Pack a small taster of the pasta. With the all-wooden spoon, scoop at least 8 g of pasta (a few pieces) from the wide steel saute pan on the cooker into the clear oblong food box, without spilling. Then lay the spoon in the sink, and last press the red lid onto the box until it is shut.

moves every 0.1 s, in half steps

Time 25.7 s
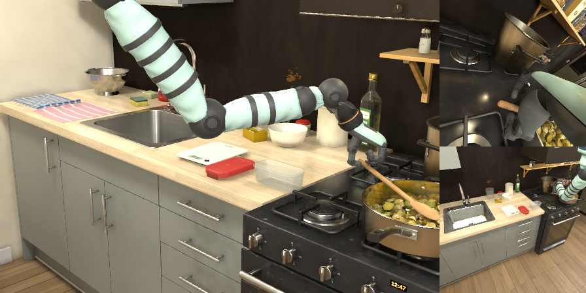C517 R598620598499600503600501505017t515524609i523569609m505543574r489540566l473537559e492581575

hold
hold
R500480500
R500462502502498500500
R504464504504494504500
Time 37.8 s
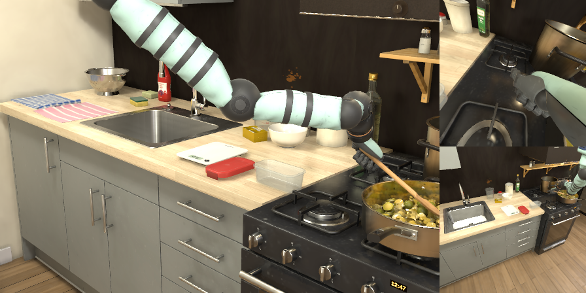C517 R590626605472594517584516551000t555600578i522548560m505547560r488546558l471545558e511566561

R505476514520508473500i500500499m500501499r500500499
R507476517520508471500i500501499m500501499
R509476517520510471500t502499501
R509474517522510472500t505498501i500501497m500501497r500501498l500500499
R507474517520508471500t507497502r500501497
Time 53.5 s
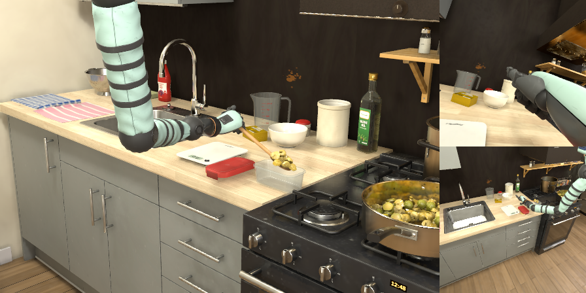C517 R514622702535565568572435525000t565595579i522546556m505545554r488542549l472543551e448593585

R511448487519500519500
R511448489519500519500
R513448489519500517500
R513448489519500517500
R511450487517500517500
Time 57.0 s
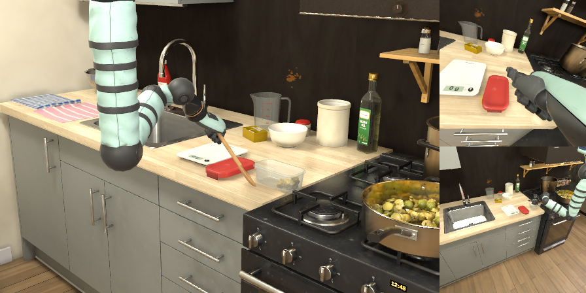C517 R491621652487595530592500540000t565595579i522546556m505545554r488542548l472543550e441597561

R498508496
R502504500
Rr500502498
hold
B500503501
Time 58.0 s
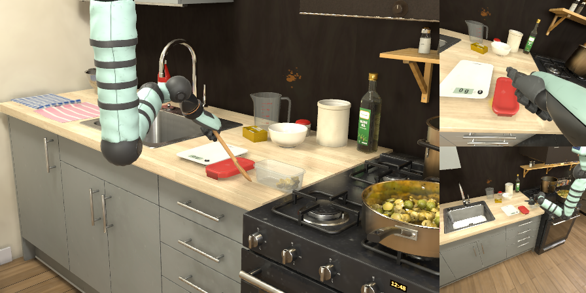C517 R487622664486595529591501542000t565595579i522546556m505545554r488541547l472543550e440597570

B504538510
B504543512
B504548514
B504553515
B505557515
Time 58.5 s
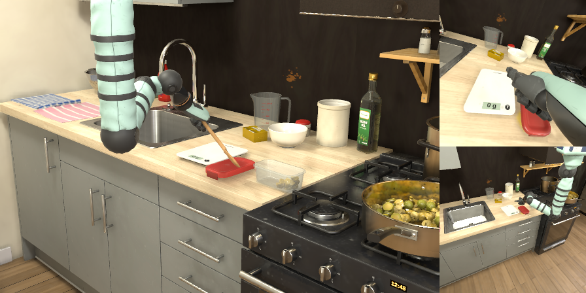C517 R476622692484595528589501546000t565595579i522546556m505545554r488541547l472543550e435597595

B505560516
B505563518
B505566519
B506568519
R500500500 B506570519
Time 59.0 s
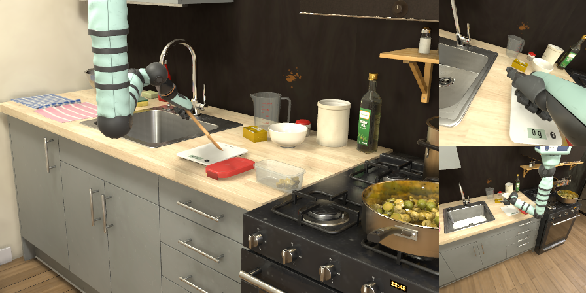C517 R459622730483595527585501553000t565595579i522546556m505545554r488541547l472543550e425597629

B506571519
B506571520
B506571520
B506571520
B506571519
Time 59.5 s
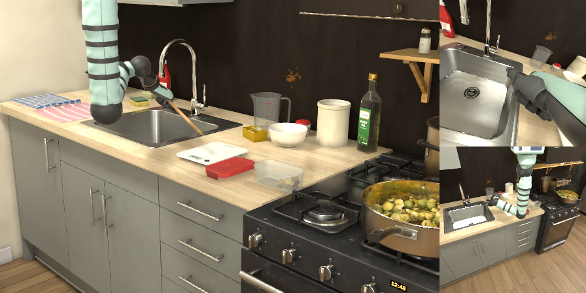C517 R438622770481595525581501559000t565595579i522546556m505545554r488541547l472543550e412597667

B505569519
B505566519
B505564518
B505561517
B505557516
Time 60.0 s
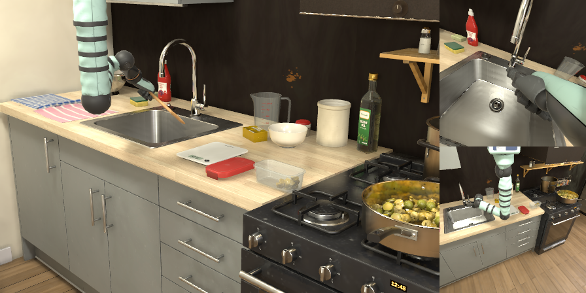C517 R416622804479595524576501564000t565595579i522546556m505545554r488541547l472543550e397597700

B505553515
B505549513
B504545512
B503539511
B503534510
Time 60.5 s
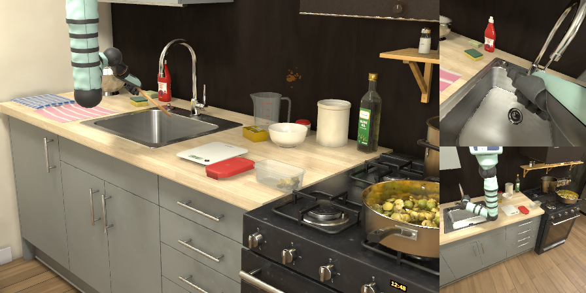C517 R400622828478595523573501568000t565595579i522546556m505545554r488541547l472543550e384597724

B503528508
B502522506
B502516504
B501511503
hold
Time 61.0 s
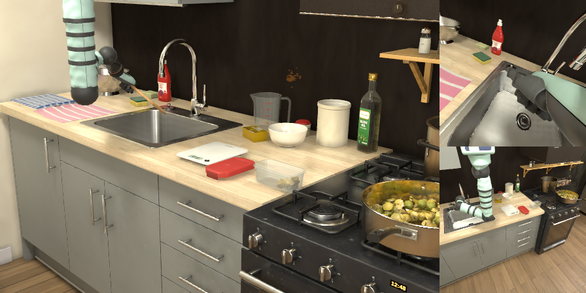C517 R393622837477595522572501569000t565595579i522546556m505545554r488541547l472543550e379597734

hold
hold
hold
hold
R500500500 E493502
E470509
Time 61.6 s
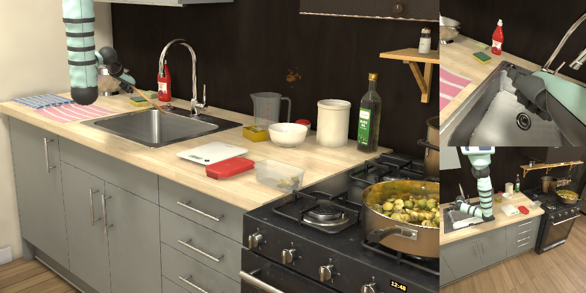C517 R393622836477595522572501569000t565595579i522546556m505545554r488541547l472543550e379597734

E438519
E411528
E400531
E410528
E439519
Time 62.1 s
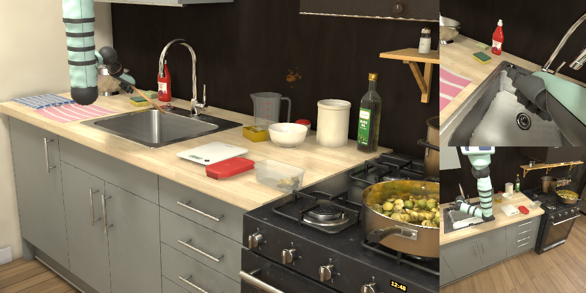C517 R393622836477595522572501569000t565595579i522546556m505545554r488541547l472543550e379597734

hold
hold
hold
hold
hold
hold
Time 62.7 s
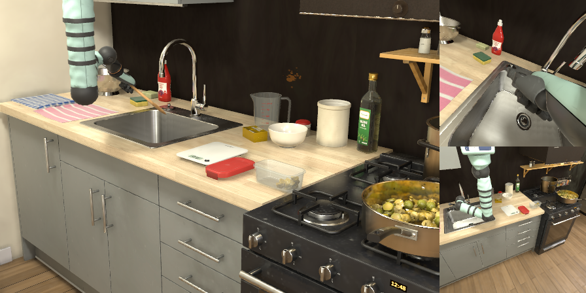C517 R393622836477595522572501569000t565595579i522546556m505545554r488541547l472543550e379597734

R507516507
R512536515
R518554518i500501500m500501500r500501502l500500501
R519564526500502500500
R521574528i500501499r500501501
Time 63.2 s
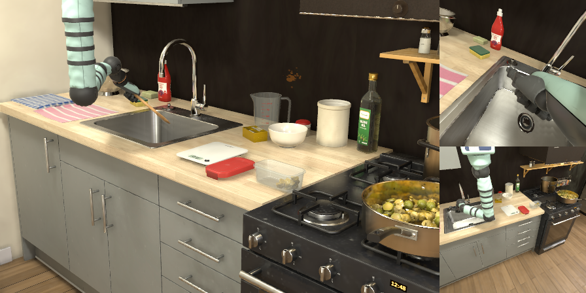C517 R397635841478595521572502569000t565595579i522546556m505545554r488541549l472543551e379597730

R524582534i500501499r500501500
R528588533i500502499m500502498r500503497l500501498
R528588535502502500500i500502499
R530588535
R530590535t497502500m500502498
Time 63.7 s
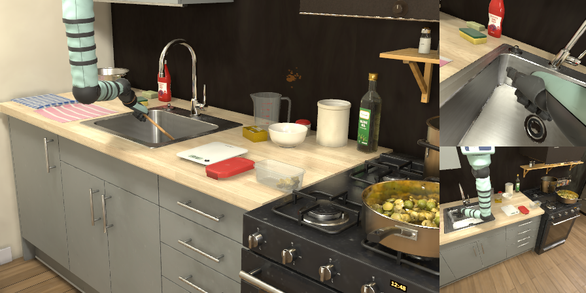C517 R405659851478595522573502568000t565595579i522547556m505545554r488541547l472543550e380597738

R532588535t494503499
R534588532t493503499
R531578529t495502499
R525564523
R516548514
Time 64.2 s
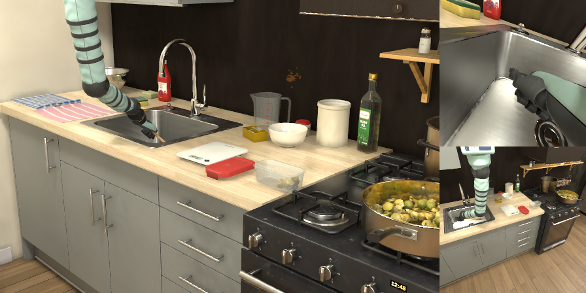C517 R412680858477595522573501568000t558598578i522547556m505545554r488541547l472543550e385594755

R509536507
R502530502
R500526502
R500520500m500501498r500502499
hold
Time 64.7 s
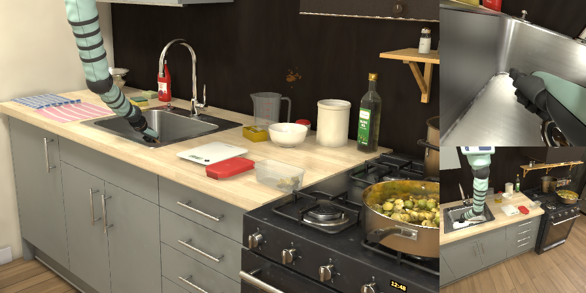C517 R413687859478595522573501568000t558598578i522547556m505545554r488541547l472543550e387592762

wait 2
Ri500500498m500501498r500501498
Rt510491506i499495508m500498502r500501500
Rt522455526i499504540m500499526r501495512l501495504
Rt504412539i503547560m500521551r501501542l501497530
Rt459384527i507584542m500564555r498534564l495527553
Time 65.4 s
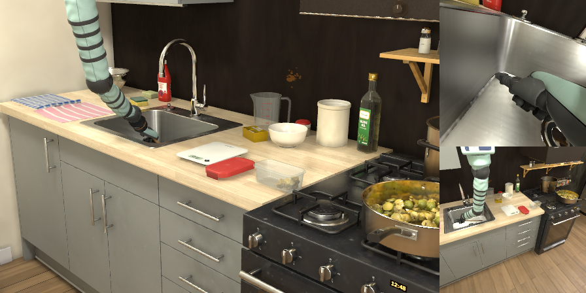C517 R413687859478595522573501568000t578559602i521549596m505543580r489535560l473537558e387592762

Rt443408508i507578512m500589526r493586549l485574539
Rt452446490i504541491m500570501r492589517l482586501
Ri502517490l487559477
Rt490491493m500510495r498521490l495521481
Rr499509494l499505494
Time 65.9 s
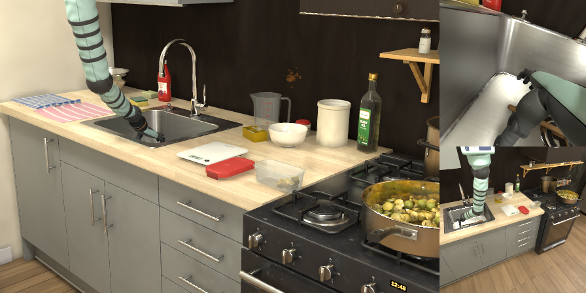C517 R413687859478595522573501568096t518464608i529630605m505632606r482628605l455624583e387592762

Ri500502499
hold
R498496498
R493480495
R489462489
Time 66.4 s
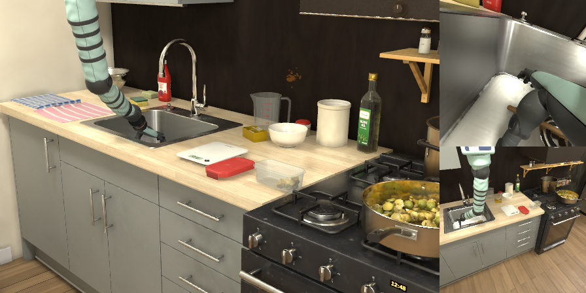C517 R412685858478595522573501568096t515463607i529632604m505633606r481633601l455625582e386593759

R484446484
R482438482
R480436480
R480436482
R480438480500500500500
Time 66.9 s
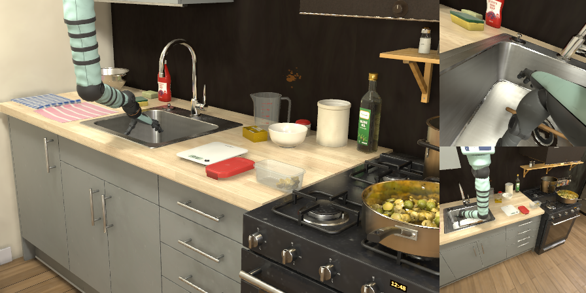C517 R407668853478595522573501568096t515463607i529632604m505633606r481633601l455625582e381596745

R475436479
R469430473
R466424468500500500500t500503502i500498502m500498502r500498503l501498503
R461420462t500506505i499494506m500494506r501494506l501495507
R459420460t500508508i499491508m500491508r501491508l502492509
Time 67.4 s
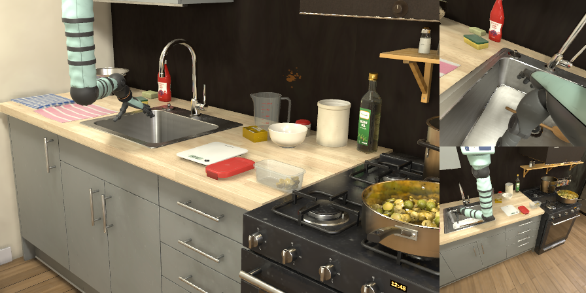C517 R399648845478595523574500568096t515465609i529630606m505631608r481631604l456623585e379597732

R457420461t500511508i499489509m500489509r501489509l502491510
R460424462t500511506i499489508m500489508r501489508l502491509
R464434468t500511505i499489508m500489508r501489508l502490508
R471444473i499489508m500489508r501489507l502490508
R473452477i499493505m500495503r500496503l501496503
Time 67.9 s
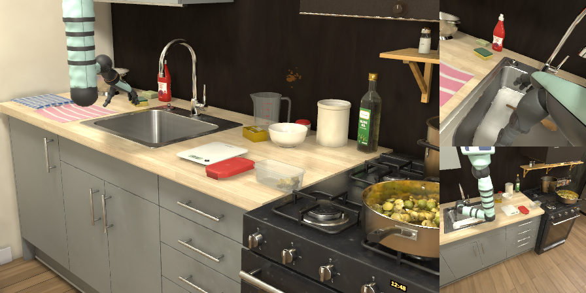C517 R389628835478595524574500568096t516481620i527614620m505614621r483614617l459608599e380597729

R478462480t499502501m500495503r500495503l501496503
R484474486t499502501i500497501
R493490493t499500500i500494502m500496501
Rt500491496i500499501m500499501
R502502502t500495496
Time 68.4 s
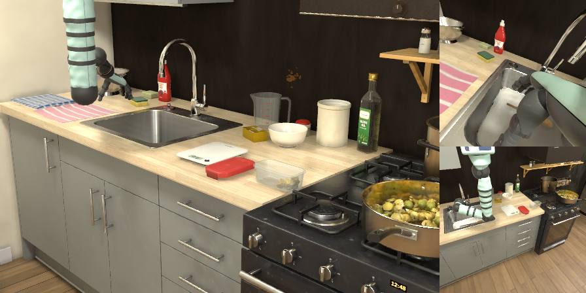C517 R385622832478595523573500568096t515484621i526606623m505608624r484609620l460604602e379597734

Rt500500499m500501500
Rt500507504
Rt500514505i499491503m500495501
Rt500501500i500499500m500499500 B500499499
Rt501500500i500501499m500501500 B498497493
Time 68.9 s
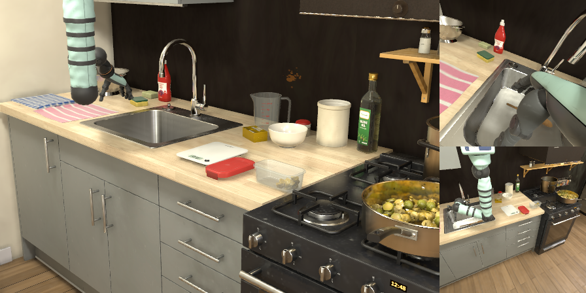C517 R385622832478595523573501568096t515489622i526603625m505606625r484609620l460604602e378597735

Rt500496499l500501499 B496495484
B494492475
B491488466
Rl499503498 B489485457
B487483450
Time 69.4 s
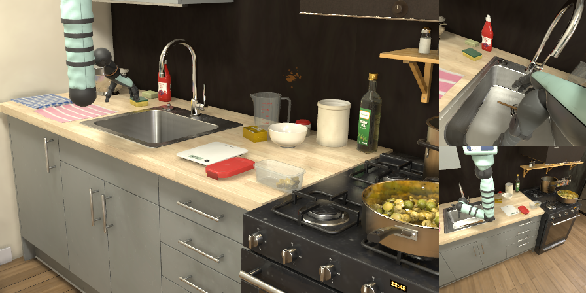C517 R394622826480595524579501561096t515485621i526608623m505609624r484609620l460602603e378597728

B485482443
B483480437
B482478431
B481476427
B480475424
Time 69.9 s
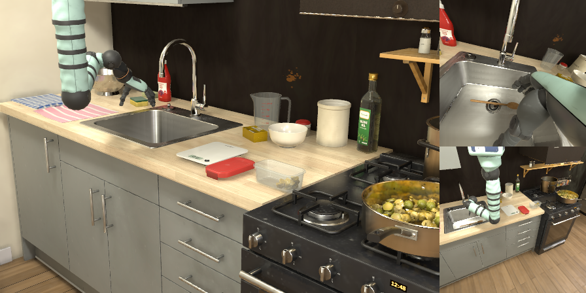C517 R416622802487595529593501538096t515485621i526608623m505609624r484609620l460604602e375597714

B479474422
B478474421
B478474420
B479475422
B480476424
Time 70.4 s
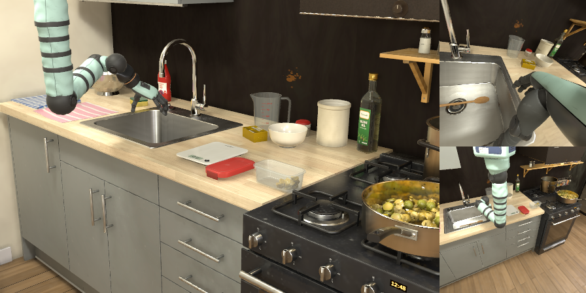C517 R432622770497595531600501508096t515485621i526608623m505609624r484609620l460604602e367597698

B481477427
B482478431
B483479437
B485481443
B487483449
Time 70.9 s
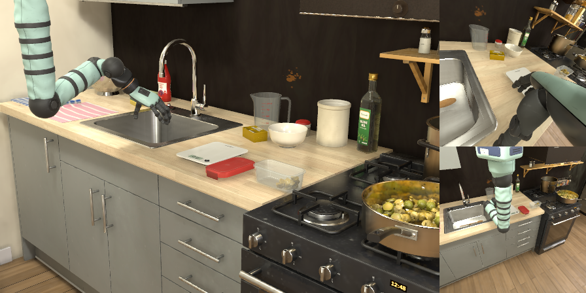C517 R437622742504595531599501485096t515485621i526608623m505609624r484609620l460604602e356597687

B489486457
B491488466
B493491474
B496495483
B498498493
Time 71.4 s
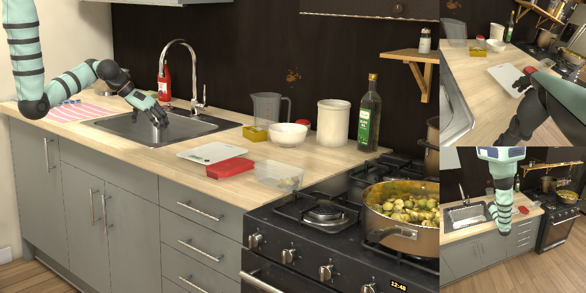C517 R437622725509595530596501471096t515485621i526608623m505609624r484609620l460604602e350597682

hold
hold
hold
hold
R519504497497504501500
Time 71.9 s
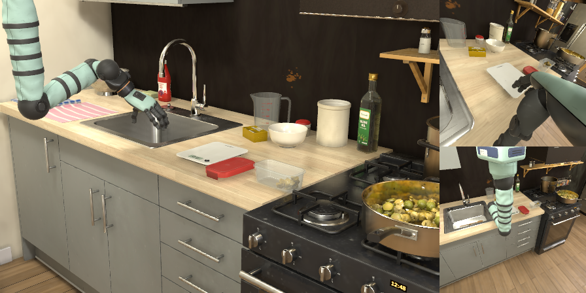C517 R437622725509595530596501471096t515485621i526608623m505609624r484609620l460604602e350597682

R540508493495508502500
R566512489493512501500
R583518484490514502500
R594518480489516504500
R595516476489518504500
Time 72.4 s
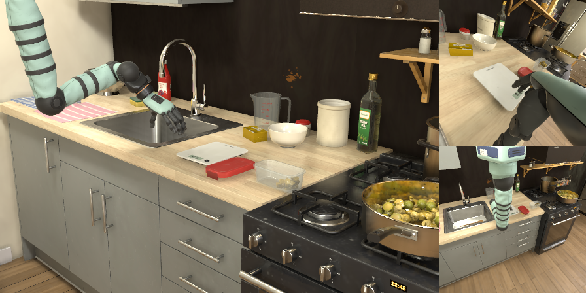C517 R456626721509597522592501460096t515485621i526608623m505609624r484609620l460604602e363595693

R592512470488518503500
R590508463488516503500
R589504456490516502500
R585502450492516503500
R580498446491516505500
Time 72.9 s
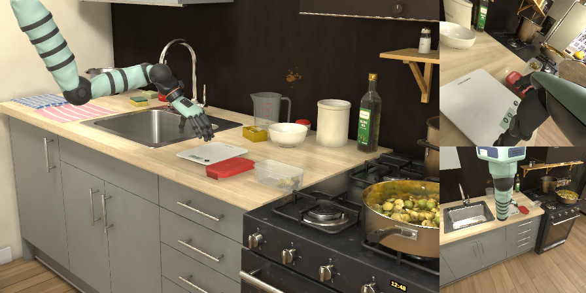C517 R481629710507599512584500446096t515485621i526608623m505609624r484609620l460604602e384588700

R578494440491516505500
R574492436491516505500
R570490430491514505500
R566486429493514506500
R561490426493514506500
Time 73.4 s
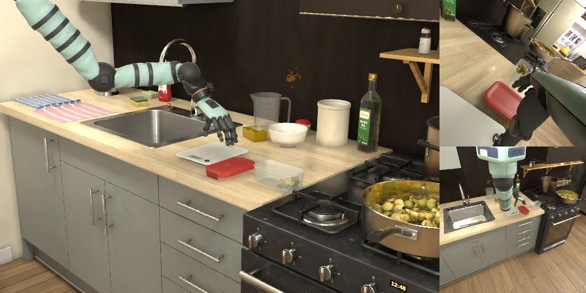C517 R501626691502600503575501434096t515485621i526608623m505609624r484609620l460604602e405576700

R549512438494512504500
R535538454497508503500
R519548476497504501500
R505542493
R498524504
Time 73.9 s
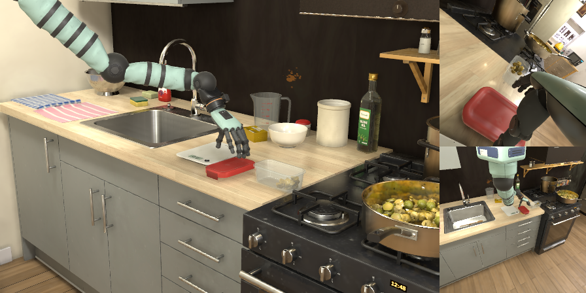C517 R509634681499600500571501429096t515485621i526608623m505609624r484609620l460604602e413570697

R499508502
hold
hold
R501518498501502498500
R502536496
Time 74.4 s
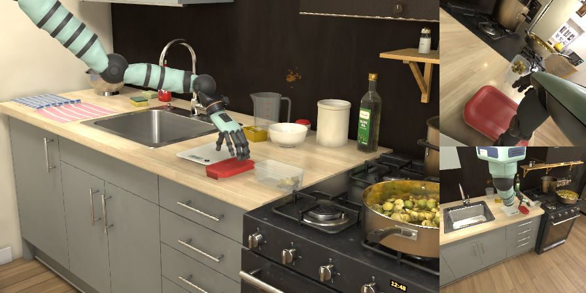C517 R510637681500600500570500429096t515485621i526608623m505609624r484609620l460604602e413570697

R502540495500502500500
R503536497
R502534501
R498532499
R500516500
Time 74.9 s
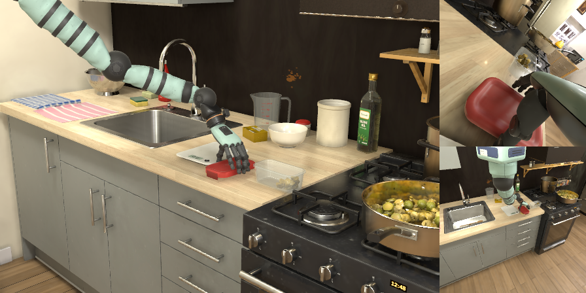C517 R510647680500600500570500428096t515485621i526608623m505609624r484609620l460604602e416568696

hold
R500500500
hold
Rt500501501i500499501m500497501r500499501l501497502
Rt500505502i500496502m500494501r500495502l501494503
hold
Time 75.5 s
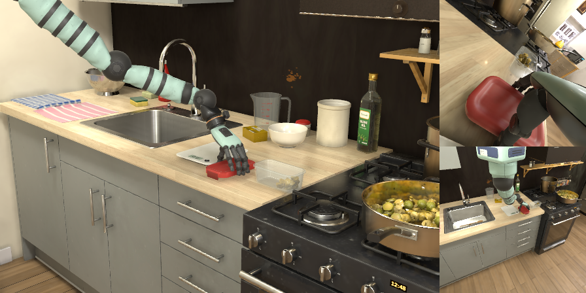C517 R510648680500600500570500428096t515487623i526606624m505605625r484606621l461600604e416568696

Rt500505502i499495502m500496500r500495501l500498501
Rt500498500i500501500m500495500r500495500l500501500
Rm500495500
Rm500495500r500496500
Rt500505501i500499500m500499500r500496500l500498501
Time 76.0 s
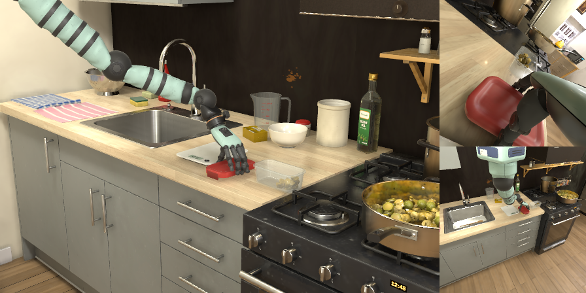C517 R510648680500600500570500428096t515485622i526605625m505599625r484600622l461600604e416568696

Rt500512503i500496501m500499500l501496502
Rt500519505i500493502m500498500r500499500l501496502
Ri500495502m500497501r500499500
Rt501512505i500499501m500499501
Rt502510504m500498500
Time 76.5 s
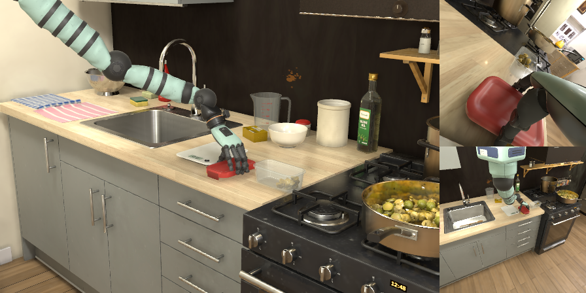C517 R510647680500600500570500428096t514487622i526604625m505601626r484600621l462596606e416568696

Rr500497501
Ri500497501
R498500499
R498490499t500510502i500496501m500497500
R500476500t499511503m500496501
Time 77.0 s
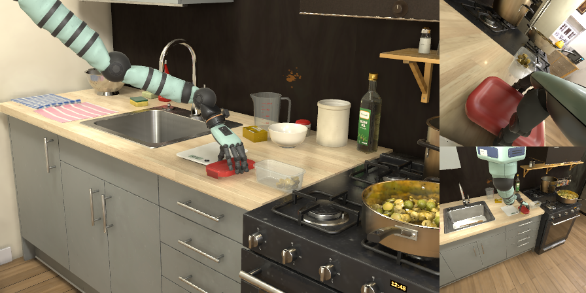C517 R510646680500600500570500428096t516489623i526603625m505600625r484600622l462596607e415568696

R501464503t499512503i500495502
R500454500t499514503
R500432500t500516504i500496501
R503412499500498500500t500516504i500495502m500495500
R504412495500490500500
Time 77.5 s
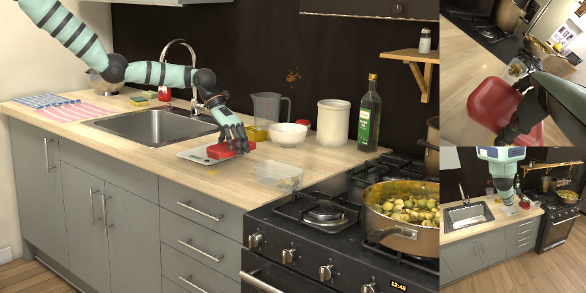C517 R510628680501600500571500430096t515490624i526604625m505601626r484601622l462596607e413570697

R505426489500478500500t500517503i500492502m500493500r500496501
R507456484499470502500
R511482481499466502500
R509496480500464500500
R509498480501464498500t502518504i500495501m500496500r500498500
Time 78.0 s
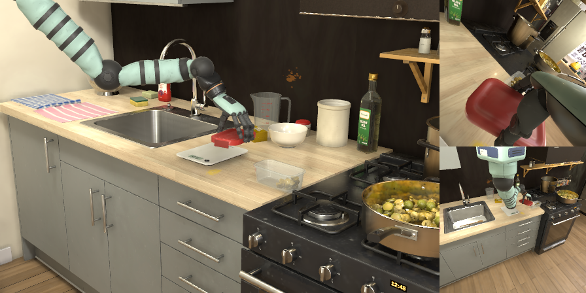C517 R512620675500600500589500454096t514489623i526602626m505599626r485599622l462596607e410574690

R508498482500464500500
R509496480500464500500
R511496481501464498500
R509500480503464499500
R508498482503464499500
